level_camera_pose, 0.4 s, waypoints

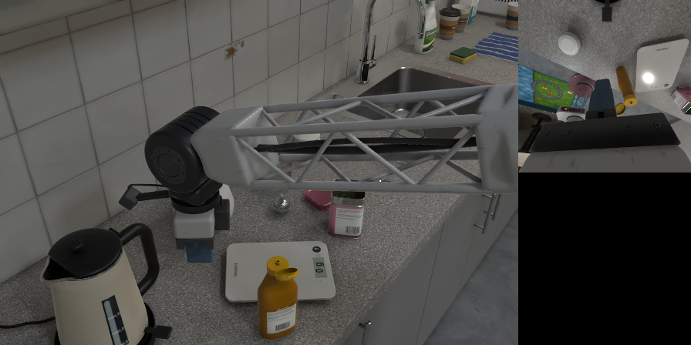R -97 556 610, -1 100 0, -2 0 100, 0. Camera 802, -1 56 83, 100 1 0
R476639403499600500498500600000

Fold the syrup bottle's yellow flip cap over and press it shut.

R501644399500600500474500597000
